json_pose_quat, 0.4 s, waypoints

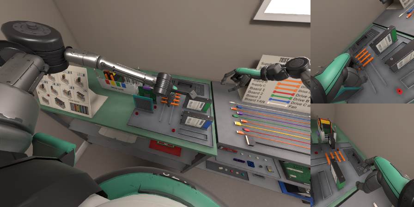R 596 -220 198, -6 33 -94, 79 59 16, 36, tips 15 21 124, 24 72 125, 6 72 125, -10 40 66, -22 39 59. L 450 50 141, -1 0 -100, -99 11 1, 9, tips 15 -29 124, 16 -64 125, 6 -44 75, -10 -40 66, -21 -39 60. Base. Head 17 49. Camera 87 22 562, 61 19 -77, 28 -96 -1
{"right": {"position": [0.596, -0.220, 0.198], "rotation": [0.101, -0.430, -0.887, -0.137], "gripper": 0.036, "thumb": [0.015, 0.021, 0.124], "index": [0.024, 0.072, 0.125], "middle": [0.006, 0.072, 0.125], "ring": [-0.010, 0.040, 0.066], "little": [-0.022, 0.039, 0.059]}, "left": {"position": [0.450, 0.050, 0.141], "rotation": [0.005, 0.667, -0.745, -0.002], "gripper": 0.009, "thumb": [0.015, -0.029, 0.124], "index": [0.016, -0.064, 0.125], "middle": [0.006, -0.044, 0.075], "ring": [-0.010, -0.040, 0.066], "little": [-0.021, -0.039, 0.060]}, "base": [0.000, 0.000, 0.000], "head": [0.288, 0.849]}

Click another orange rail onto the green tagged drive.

{"right": {"position": [0.571, -0.252, 0.187], "rotation": [0.217, -0.566, -0.763, -0.225]}, "left": {"position": [0.531, 0.056, 0.130], "rotation": [0.003, 0.705, -0.709, -0.002], "index": [0.015, -0.064, 0.125], "middle": [0.006, -0.043, 0.075]}, "head": [0.287, 0.847]}
